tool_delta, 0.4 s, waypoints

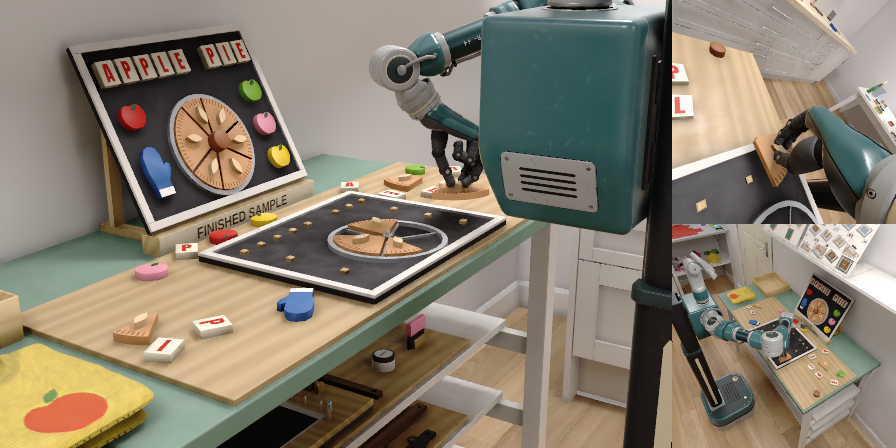R 196 391 1460, 4 100 1, 99 -4 14, 7, tips 15 36 124, 24 57 125, 6 58 125, -10 42 56, -22 42 51. Base. Camera 480, -1 30 95, 100 2 0

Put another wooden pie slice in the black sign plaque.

R442457498499500442493t502518494i498491496m500491496r501499501l501499501 B500500500
